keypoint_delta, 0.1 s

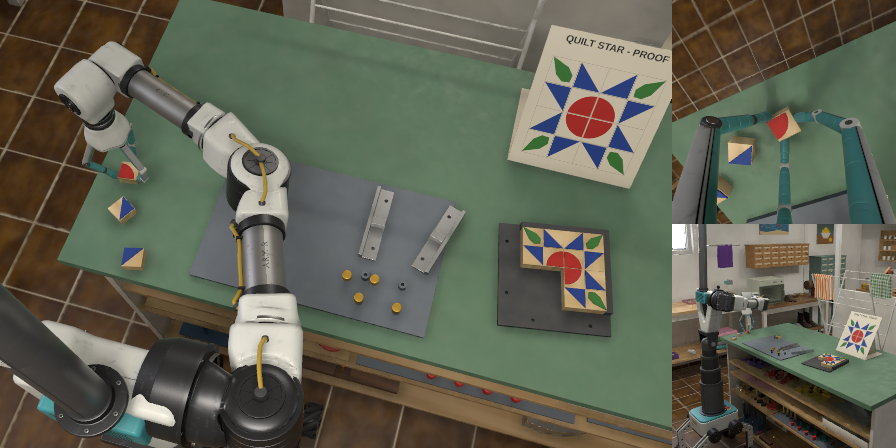R -435 1312 709, 0 100 0, 93 0 36, 40, tips 0 -27 199, 20 12 198, -23 15 199. Base. Camera 1333, 0 91 41, 100 0 0

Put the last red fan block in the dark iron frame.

R503474499514500506486500494t500506499i494497499m508491498 B500500500
